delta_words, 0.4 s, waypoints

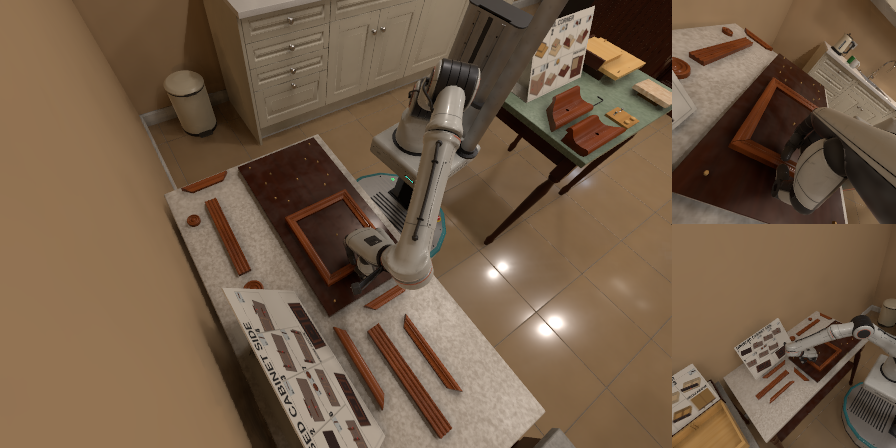R 118 845 365, 0 100 -2, -43 2 90, 0, tips 24 50 155, 26 78 156, 9 64 88, -14 60 79, -31 60 72. Base. Camera 873, 6 86 51, 100 -7 0

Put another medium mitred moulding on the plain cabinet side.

R down 2 open 5t500496500i500504500m500499500r500500500l501500501
